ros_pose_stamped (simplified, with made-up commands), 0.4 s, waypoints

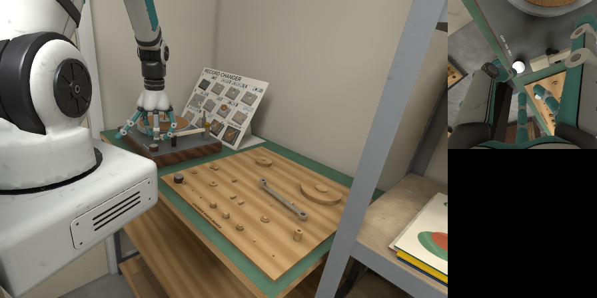R 490 210 116, 0 0 -100, -15 -99 0, 44, tips 0 -30 146, 109 -35 133, 17 24 146, -18 24 146, -110 -35 132. Base. Camera -91 -349 436, 81 43 -41, 50 -86 8
pose: {position: {x: 0.4900, y: 0.2100, z: 0.1159}, orientation: {x: -0.997, y: 0.075, z: -0.002, w: 0.000}}
gripper: {position: 0.0435}
thumb: {thumb_x: 0.0000, thumb_y: -0.0295, thumb_z: 0.1463}
index: {index_x: 0.1086, index_y: -0.0351, index_z: 0.1331}
middle: {middle_x: 0.0173, middle_y: 0.0244, middle_z: 0.1462}
ring: {ring_x: -0.0176, ring_y: 0.0240, ring_z: 0.1462}
little: {little_x: -0.1097, little_y: -0.0354, little_z: 0.1321}
base: {forward: 0.0000, left: 0.0000, turn_left: 0.000}

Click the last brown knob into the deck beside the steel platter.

pose: {position: {x: 0.4787, y: 0.1742, z: 0.1271}, orientation: {x: -0.990, y: -0.144, z: -0.002, w: 0.001}}
gripper: {position: 0.0439}
thumb: {thumb_x: 0.0000, thumb_y: -0.0290, thumb_z: 0.1457}
index: {index_x: 0.1132, index_y: -0.0370, index_z: 0.1295}
middle: {middle_x: 0.0173, middle_y: 0.0242, middle_z: 0.1461}
ring: {ring_x: -0.0176, ring_y: 0.0239, ring_z: 0.1463}
little: {little_x: -0.1140, little_y: -0.0365, little_z: 0.1279}
